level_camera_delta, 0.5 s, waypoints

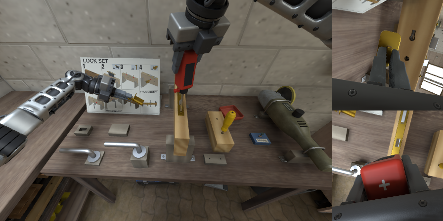R 49 150 328, -14 93 35, 92 -1 38, 42. L -172 357 459, 87 48 11, 49 -87 -8, 7. Base. Head 2 44. Camera 1343, 0 69 72, 100 0 0

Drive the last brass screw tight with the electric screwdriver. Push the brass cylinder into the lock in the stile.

R500506501500500500490 L500500500500500500493 B500500500
